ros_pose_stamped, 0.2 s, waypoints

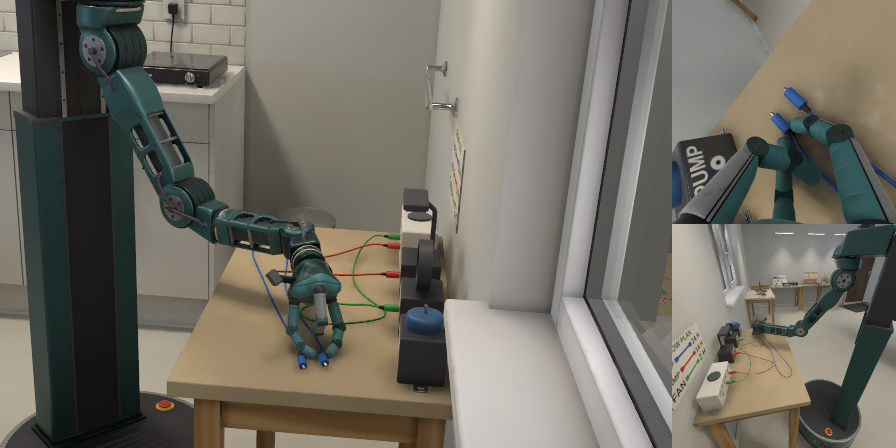R 682 69 780, 61 -29 -74, -66 33 -68, 27, tips 0 29 106, 16 9 152, -15 9 153. Base. Camera 1716 -824 1487, -71 62 -33, 65 76 5
pose: {position: {x: 0.6823, y: 0.0694, z: 0.7796}, orientation: {x: -0.493, y: 0.791, z: -0.306, w: 0.193}}
gripper: {position: 0.0267}
thumb: {thumb_x: 0.0000, thumb_y: 0.0292, thumb_z: 0.1063}
index: {index_x: 0.0155, index_y: 0.0090, index_z: 0.1524}
middle: {middle_x: -0.0154, middle_y: 0.0089, middle_z: 0.1526}
base: {forward: 0.0000, left: 0.0000, turn_left: 0.000}

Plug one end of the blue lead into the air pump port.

pose: {position: {x: 0.6817, y: 0.0683, z: 0.7725}, orientation: {x: -0.493, y: 0.793, z: -0.304, w: 0.190}}
gripper: {position: 0.0011}
thumb: {thumb_x: 0.0000, thumb_y: 0.0293, thumb_z: 0.1060}
index: {index_x: -0.0030, index_y: -0.0003, index_z: 0.1419}
middle: {middle_x: 0.0027, middle_y: -0.0004, middle_z: 0.1421}
